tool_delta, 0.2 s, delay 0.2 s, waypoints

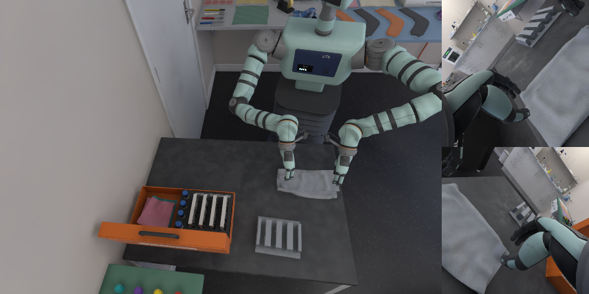R 202 925 531, 0 100 -2, -4 -2 -100, 32, tips 13 17 104, 18 62 105, 3 61 105. L 392 939 509, -1 100 -2, 24 2 97, 31, tips 13 -17 104, 18 -61 106, 4 -62 105. Base. Camera 1010, -6 80 59, 100 8 0

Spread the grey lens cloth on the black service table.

R509506535499500500501t500500500i500500500m500499500 L485500522500500497499t500500500i500500500m500500500
